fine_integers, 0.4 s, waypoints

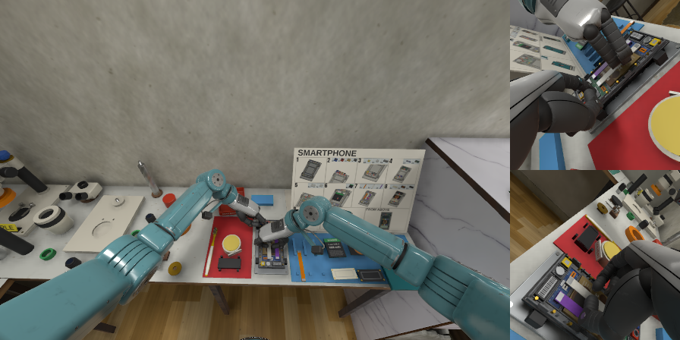R 407 -37 29, 0 3 -100, 0 100 3, 2, tips 18 34 106, 18 58 107, 6 43 73. L 491 35 30, 0 -3 -100, 5 100 -3, 0, tips 33 -78 95, 29 -110 121, 5 -40 64. Base. Camera 129 3 646, 72 2 -70, 3 -100 0
40679,-3693,2873,-27,31386,548,167,1777,3388,10592,1848,5808,10665,639,4301,7319,49054,3465,3024,-795,-31366,499,0,3289,-7830,9455,2873,-10988,12138,517,-4041,6411,0,0,0

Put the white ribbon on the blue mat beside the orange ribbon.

40671,-3667,1862,-37,31395,554,255,1778,3449,10590,1859,6051,10758,651,4307,7465,48973,3536,2301,-757,-31397,-10,0,3318,-7869,9450,2747,-10665,12260,516,-4042,6400,-9,1,-1
